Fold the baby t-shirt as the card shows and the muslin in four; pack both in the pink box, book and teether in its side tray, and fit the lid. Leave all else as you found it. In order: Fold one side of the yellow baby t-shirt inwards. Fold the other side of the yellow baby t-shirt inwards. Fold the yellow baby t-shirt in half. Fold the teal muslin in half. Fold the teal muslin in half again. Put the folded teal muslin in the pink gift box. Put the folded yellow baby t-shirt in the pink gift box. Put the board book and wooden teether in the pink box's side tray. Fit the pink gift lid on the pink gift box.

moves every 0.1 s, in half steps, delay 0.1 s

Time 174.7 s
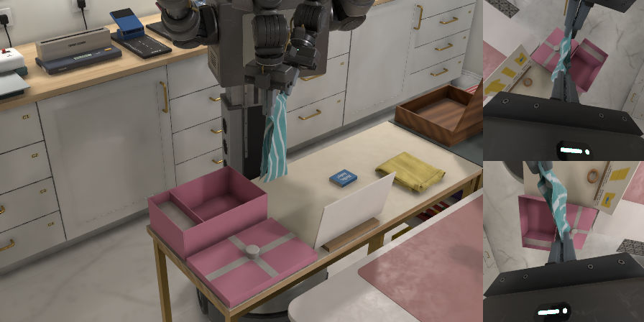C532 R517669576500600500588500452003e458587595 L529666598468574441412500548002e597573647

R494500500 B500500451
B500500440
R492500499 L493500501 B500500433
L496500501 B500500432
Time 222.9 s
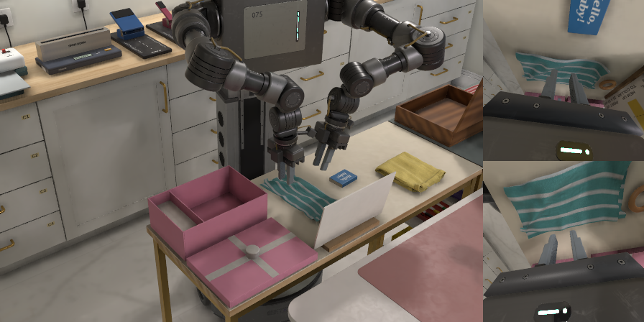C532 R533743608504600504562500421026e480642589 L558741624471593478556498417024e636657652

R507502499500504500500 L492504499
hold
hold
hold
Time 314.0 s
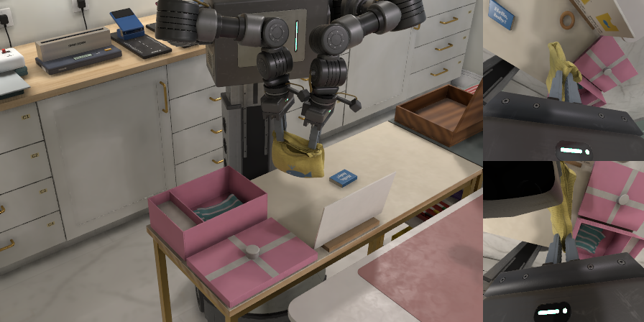C532 R524697592511599495455500411009e459611586 L544697582489599505455500411007e601614613

B500500425
B500500430
B500500435
B500500441
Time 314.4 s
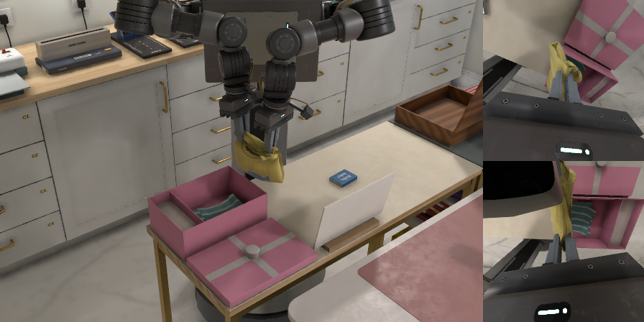C532 R498697593509599492436500423009e434611602 L515697579491599507436500423007e578614596

R503500500 B500500447
L503500500 B500500454
B500500461
B500500469
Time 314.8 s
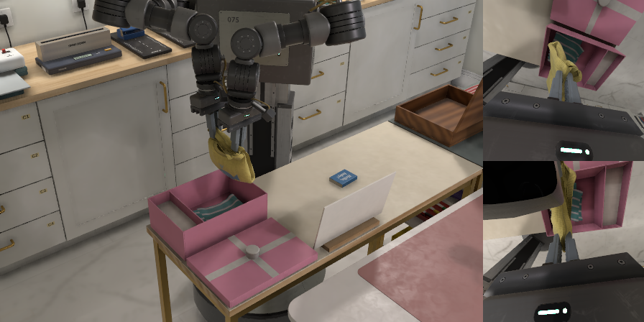C532 R481697597508599491424500435009e418611617 L495697580492599509425500434007e560614588

R503498500500500500497 B500500477
L503498500 B500500485
hold
R502500499
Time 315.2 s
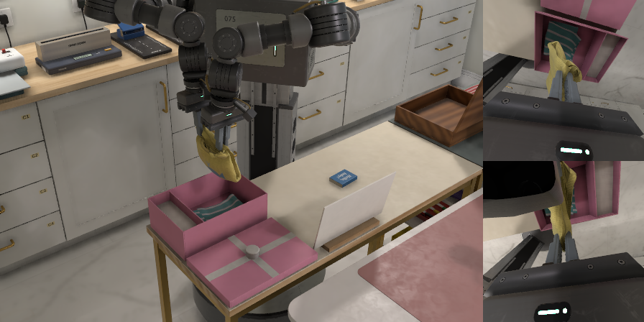C532 R473697600507599490420500440008e412611624 L486697582493599509420500440007e551614585

hold
L502500499
R500500500
hold
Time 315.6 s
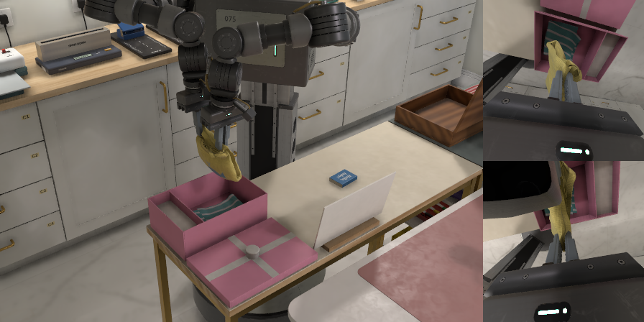C532 R473697600507599490420500440008e412611624 L486697582492599509420499440007e551614584

hold
L501500502
hold
hold
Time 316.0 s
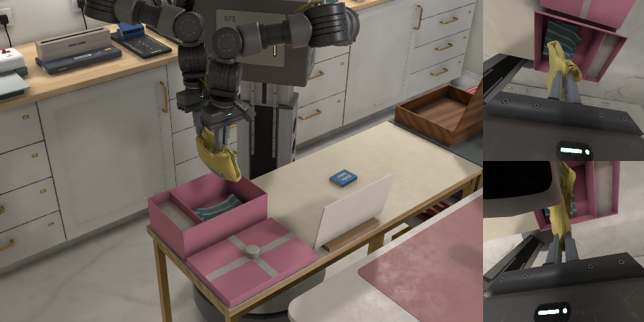C532 R473697600507599490420500440008e412611624 L486697582492599509420499440007e551614584

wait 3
R499500496498500501500 L498500494
R497500490497500503500 L497500487498500501500
R493500482497500505500 L493500480497500505500
R490502477495502507500e517482501 L490502477494500508500
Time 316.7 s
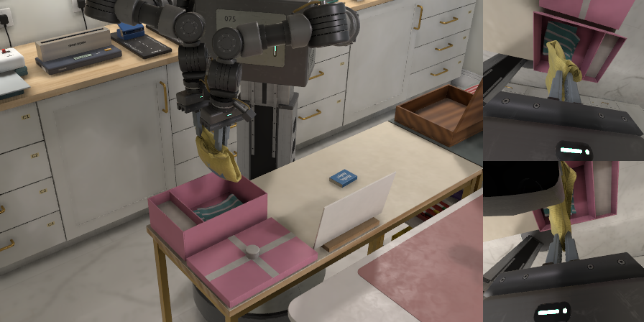C532 R473697599506599489420499440008e412611624 L486697581492599509420499440007e551614584

R489504472492502509500e525472502 L488504471492502509500
R487504469491502511500e524478500 L488504471492502512500
R485504470490500513500 L485504470490502513500
R484506472490500513500 L482506473490500513500
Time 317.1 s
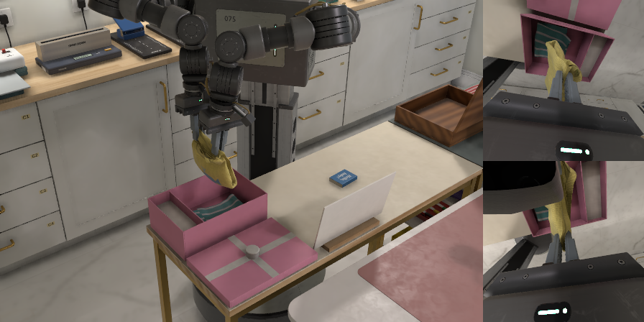C532 R470698593500599485420491441008e417607624 L484698575486599504420491441007e553616584

R481508472489500515500 L481506472489500515500
R479510473487502516500 L481508472489500515500
R481510474487502516500e536486496 L481510474487500516500
R482512476486500517500e544478499 L481512474486500517500
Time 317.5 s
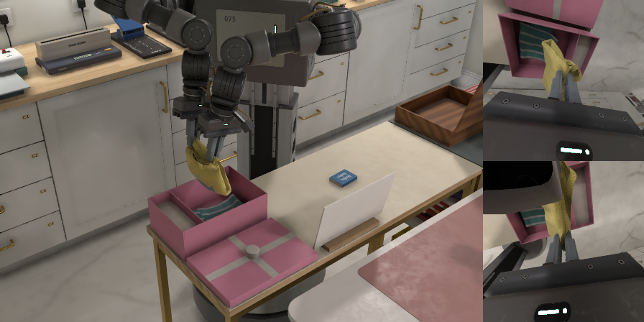C532 R466699588491597478421479442008e421607623 L480699570476597498421479442007e556618582

R483510477486500517500e543484498 L482512479486500517500
R484512482487500516500e536498493 L484512482487500516500
R484510485489500515500 L487510485489500515500
R488508489491500511500 L490508488492500512500
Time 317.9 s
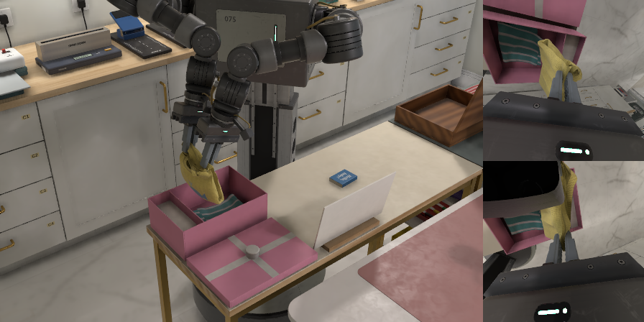C532 R463702583479593470424465444008e429604622 L476702565465593489424465444007e560623580

R493504495 L493506495
hold
hold
hold
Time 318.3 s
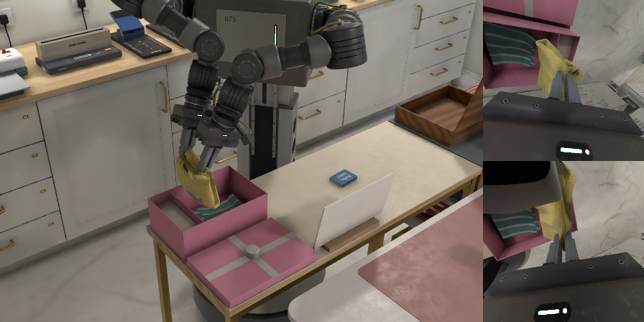C532 R461703582475591466426460446008e432605621 L475703564460591486427459446007e562625579

hold
hold
hold
hold
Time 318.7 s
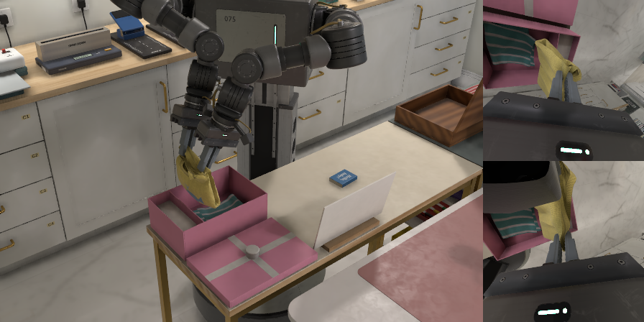C532 R461703582475591466426460446008e432605621 L475703564460591486426460446007e562625579

hold
hold
hold
hold
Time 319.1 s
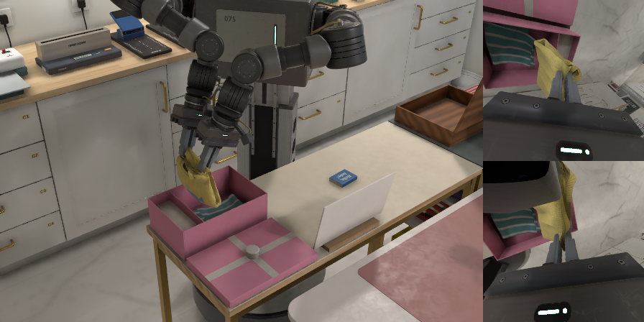C532 R461703582475591466426460446008e432605621 L475703564460591486426460446007e562625579

hold
hold
hold
hold
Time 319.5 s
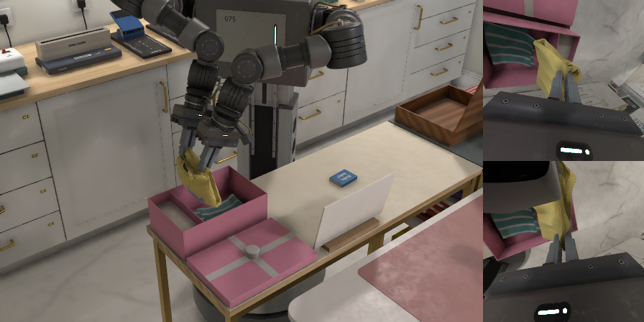C532 R461703582475591466426460446008e432605621 L475703564460591486426460446007e562625579

hold
hold
hold
hold
